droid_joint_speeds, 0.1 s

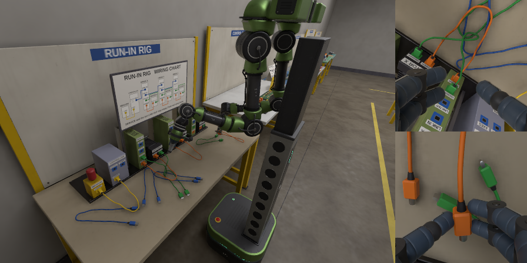R joints -26 -15 96 -41 -75 -85, 386 -148 78, 10 6 -99, -53 85 0, 13, tips 0 -14 145, 12 15 147, -12 15 146. L joints 42 -16 125 -20 -86 -100, 345 449 244, 41 -7 -91, -41 87 -26, 31, tips 0 24 145, 12 -23 147, -12 -23 146. Torso joints 817. Base. Camera -258 1066 843, 50 -71 -50, -80 -60 5

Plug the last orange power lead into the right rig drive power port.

[-0.32, 0.77, -0.84, 0.16, -0.76, 1.03, 1.00, 0.000, 0.020, -0.010, 0.000, -0.010, -0.010, 0.000, -0.020, -0.010, 0.00, 0.00, 0.00, 0.00, 0.00, 0.00, 0.76, 0.000, 0.000, 0.000, 0.000, 0.000, 0.000, 0.000, 0.000, 0.000, 0.000, 0.000, 0.000, 0.00]
